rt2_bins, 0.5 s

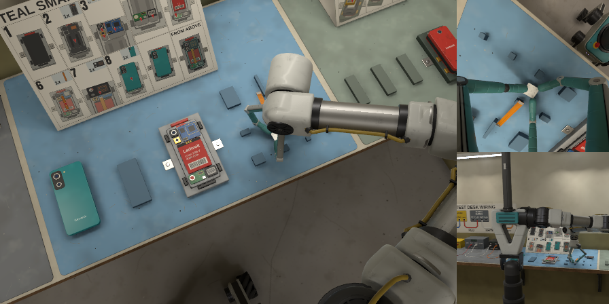R 445 -349 -12, 0 0 -100, -7 100 0, 24, tips 0 -18 166, 16 8 167, -17 9 167. Base. Camera 115 -80 993, 33 -14 -93, -42 -91 -1

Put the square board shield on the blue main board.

0 161 185 144 128 128 124 242 128 128 128 128 128 128 128 128 128 128 128 128
